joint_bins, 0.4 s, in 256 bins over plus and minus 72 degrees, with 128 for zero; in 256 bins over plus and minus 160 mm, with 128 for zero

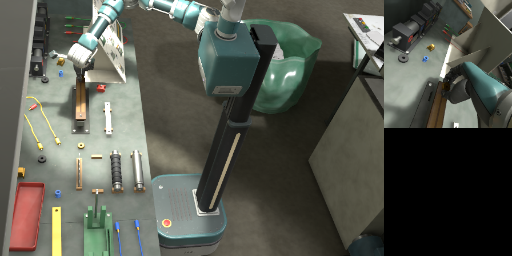R joints 94 32 -119 87 -101 98 -25, 543 -219 95, -2 -1 -100, -16 -99 1, 17, tips 15 29 124, 24 61 125, 6 62 125, -10 42 56, -22 42 51. Torso joints 743. Base. Camera 574 1259 1389, -25 -65 -72, -97 18 18

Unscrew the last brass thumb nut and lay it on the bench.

136 146 117 159 85 96 79 6 128 128 128 128 129 128 128 128 128 128 128 128 128 128 128 129 128 128 128
